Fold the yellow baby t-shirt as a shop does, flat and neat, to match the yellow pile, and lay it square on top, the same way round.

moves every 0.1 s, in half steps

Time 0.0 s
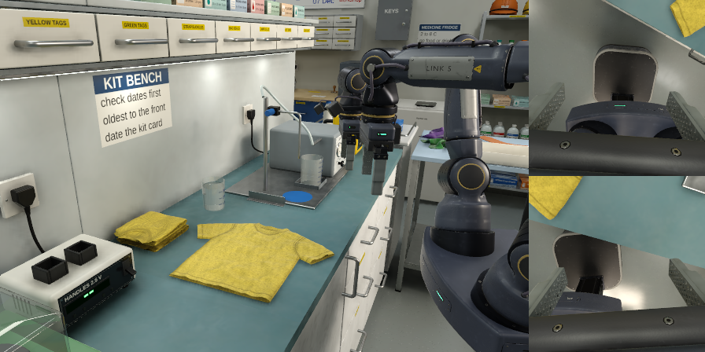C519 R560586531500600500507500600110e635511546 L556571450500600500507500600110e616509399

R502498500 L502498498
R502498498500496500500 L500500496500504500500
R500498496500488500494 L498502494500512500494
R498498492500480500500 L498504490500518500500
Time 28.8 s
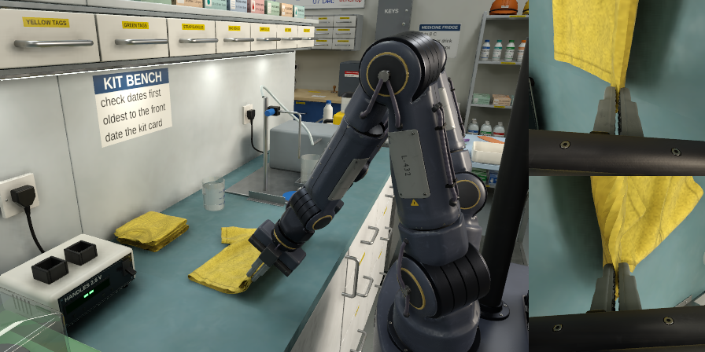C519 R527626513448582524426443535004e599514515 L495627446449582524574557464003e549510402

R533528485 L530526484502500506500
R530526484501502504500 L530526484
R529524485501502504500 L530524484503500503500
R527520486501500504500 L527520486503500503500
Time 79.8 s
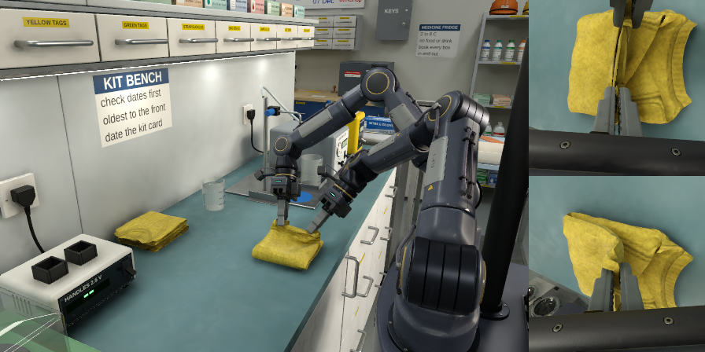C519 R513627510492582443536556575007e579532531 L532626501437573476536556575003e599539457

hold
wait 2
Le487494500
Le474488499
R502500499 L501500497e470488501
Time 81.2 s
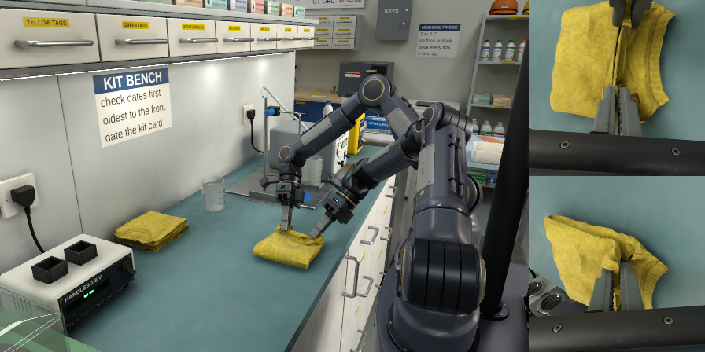C519 R516634516490577438534562571007e579537536 L535633506435570471534561571003e596545464

hold
R502500499500500500509 L501500497500500500513
R502498499 L502496499
R502494499500500500523 L502494499500500500527
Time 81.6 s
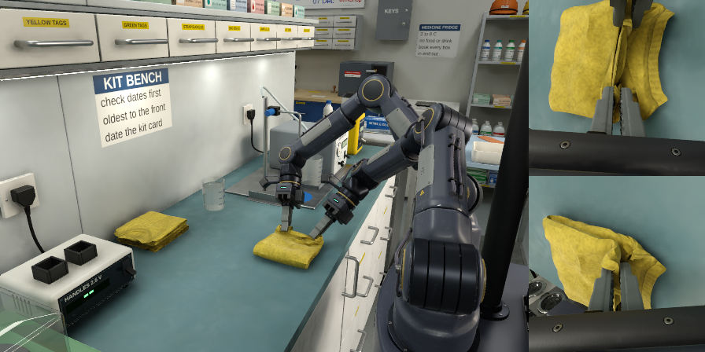C519 R516634516490577437534562571007e579537537 L535633506434570471534562571014e596546464

R503490501 L503490501
R503490501502500499522 L503490501501500502513
R503492501 L503492501
R503494501 L503496501
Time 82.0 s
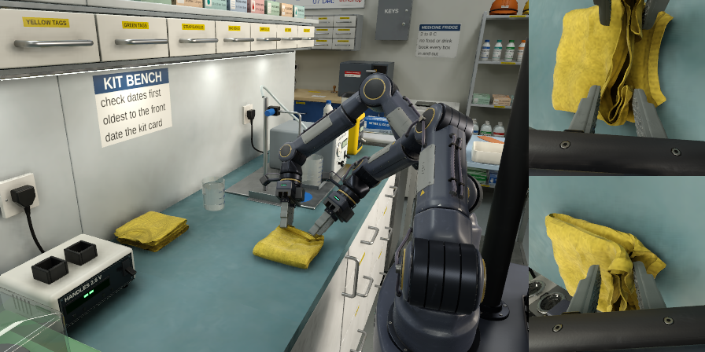C519 R517632517490578438534561571034e580536536 L535632507434569471534562571034e596546464

hold
hold
hold
hold
Le485492501
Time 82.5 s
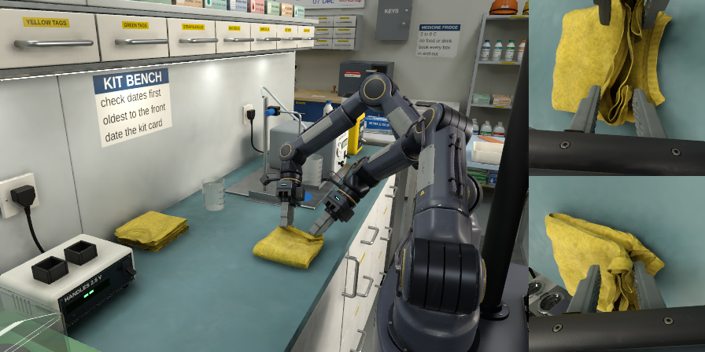C519 R517632517490578438534561571034e580536536 L535632507434569471534562571034e596546464

Le473488502
Le468488501
R502500499 L503498503
R506498504 L507496508502500499500
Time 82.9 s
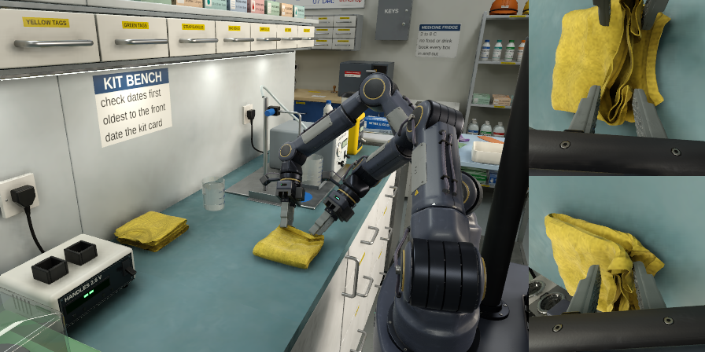C519 R517633517490578438534561571034e580536537 L535632508434569471534562571034e591544464

R507496508502500499500 L509496514
R508496510 L511498517502500499500
R508496510502500499500 L511498517503500497500
R509494514504500499500 L513494518
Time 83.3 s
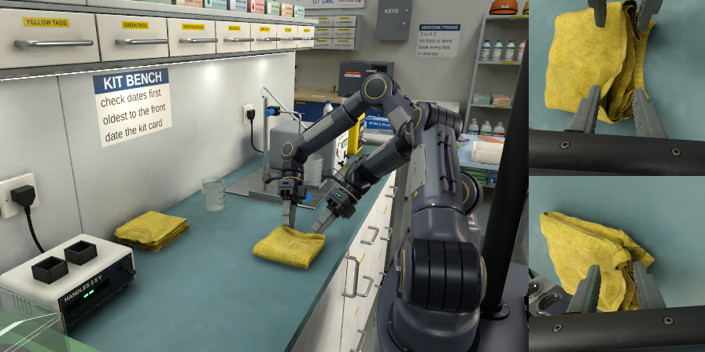C519 R518632520491579439535560572034e581536537 L537631512435571472535560572034e591545465

R511492517 L513492517504500499500
R511492519504500499500 L511492517e489504504
R512490521 L511490517502500499500e482502504
R513488523504500499500 L508488516504500499500e482498503
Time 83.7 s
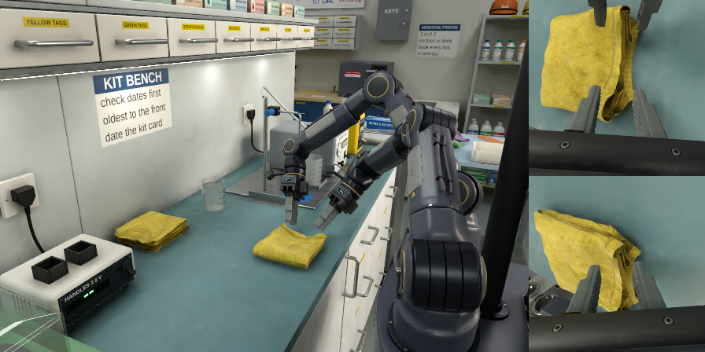C519 R521630525491580441535558573034e583535537 L540630516436572473535559573034e589546466

R514486527506500498500 L508486514508502499500e490492497
R515484529507500497500 L507484512512502498503
R516476532507500497500 L507480512516502496500
R519468538509500496500 L507476512520502497505
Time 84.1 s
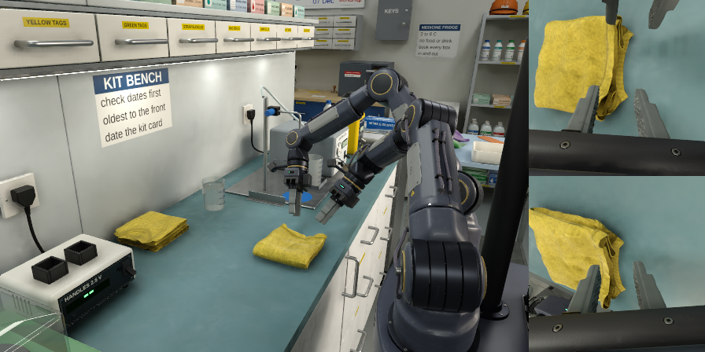C519 R524626532493583445536554576034e586533536 L541626519437575481537551578039e588543464

R517462540511500494500 L505474509522502496500
R517458540511500494500 L503472507522504496500
R519460538511500496500 L502474506522504496500
R519464540516500496500 L502478506522502496503
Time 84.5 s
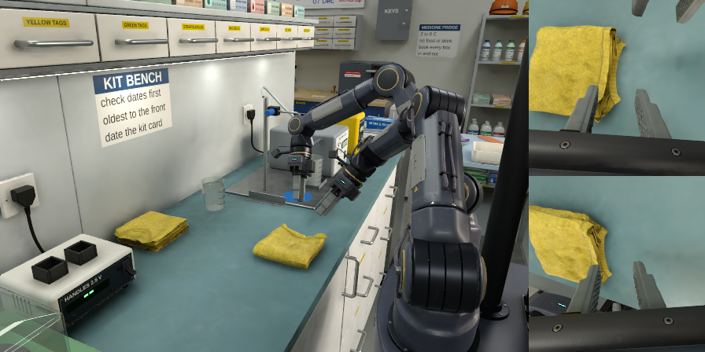C519 R528618541496587452538546580034e589529535 L542621522439579495540537584042e588536458

R519464538518502497500 L501482504522502496500
R520466535519502499500 L500484500522502496500
R521468533519502499500 L497484499524500495500
R521468533520502497500 L497484499524500495500
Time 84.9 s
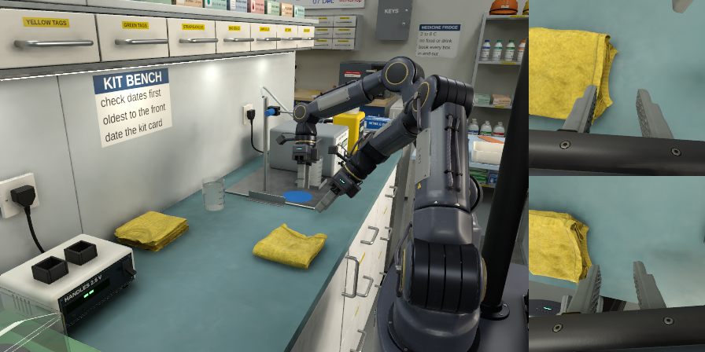C519 R532612549496593464540534585034e594525531 L541618522441580509542521589042e588530452

R518468532518502497500 L497486497520502497500
R518470530516502498500 L497488497518502497503
R519472527515502499500 L494490496518500497500
R517474523515502499500 L495490493518500496500
